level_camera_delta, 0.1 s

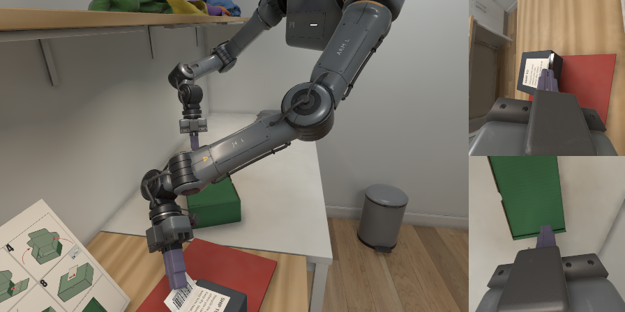R -151 426 944, 5 94 -34, -98 -3 -22, 0. L -124 468 414, 25 63 -73, -71 64 30, 0. Base. Camera 582, -1 42 91, 100 3 0

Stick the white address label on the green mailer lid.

R500500500500500500501 L500500500500500500499 B500500500
